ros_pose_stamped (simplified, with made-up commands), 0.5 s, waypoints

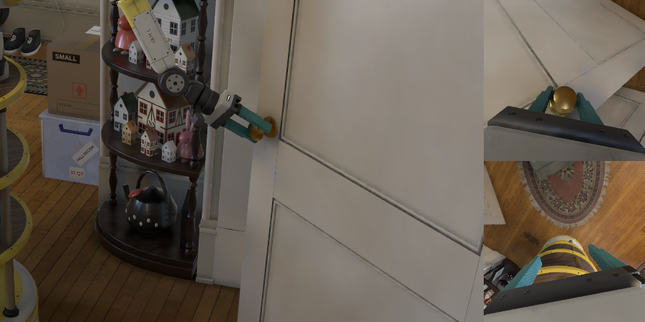R 379 -114 1020, 0 0 -100, 0 -100 0, 110. L 686 637 865, 50 71 -49, -71 1 -71, 55. Camera 2084 -645 1686, -68 60 -43, 63 77 8
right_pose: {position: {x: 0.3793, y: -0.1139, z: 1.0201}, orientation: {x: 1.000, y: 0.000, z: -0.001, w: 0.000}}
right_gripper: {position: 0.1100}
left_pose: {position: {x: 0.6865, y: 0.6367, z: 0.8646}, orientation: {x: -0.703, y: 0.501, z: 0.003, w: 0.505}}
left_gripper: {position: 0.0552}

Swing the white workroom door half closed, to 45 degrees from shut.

right_pose: {position: {x: 0.3792, y: -0.1141, z: 1.0201}, orientation: {x: 1.000, y: 0.000, z: -0.001, w: 0.000}}
left_pose: {position: {x: 0.6849, y: 0.6817, z: 0.8643}, orientation: {x: -0.687, y: 0.506, z: 0.008, w: 0.522}}
left_gripper: {position: 0.0448}
